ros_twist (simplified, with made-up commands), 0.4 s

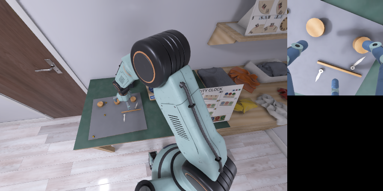R 442 297 87, 15 8 -99, -12 -99 -10, 120, tips 0 -68 146, 59 34 146, -58 34 147. Base. Head -7 56. Camera 40 201 733, 56 -7 -83, -13 -99 0

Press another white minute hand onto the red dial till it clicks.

twist: {linear: {x: -0.034, y: 0.069, z: -0.036}, angular: {x: -0.02, y: -0.09, z: 0.26}}
gripper: {position: 0.119}
thumb: {thumb_x: 0.000, thumb_y: 0.000, thumb_z: 0.000}
index: {index_x: 0.000, index_y: 0.000, index_z: 0.000}
middle: {middle_x: 0.000, middle_y: 0.000, middle_z: 0.000}
cmd_vel: {linear: {x: 0.000, y: 0.000}, angular: {z: 0.000}}
head: {pan: 0.00, tilt: 0.00}
